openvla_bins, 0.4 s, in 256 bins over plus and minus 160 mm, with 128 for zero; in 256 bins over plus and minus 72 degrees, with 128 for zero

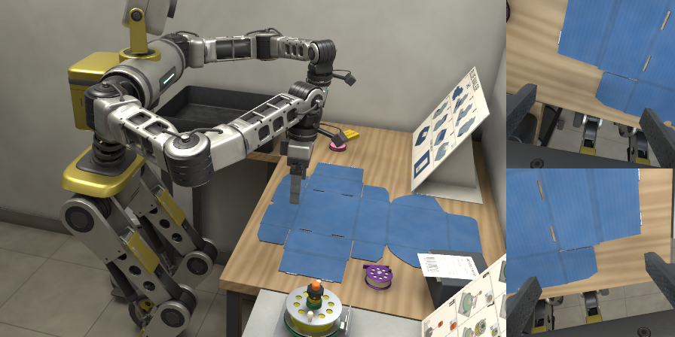R 102 39 1217, -4 89 45, -20 43 -88, 110. L 179 -131 1536, -2 86 51, -21 49 -84, 110. Base. Camera 775, 3 -88 -47

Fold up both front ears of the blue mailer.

128 128 128 128 128 128 255 128 128 129 128 127 128 255 129 128 124
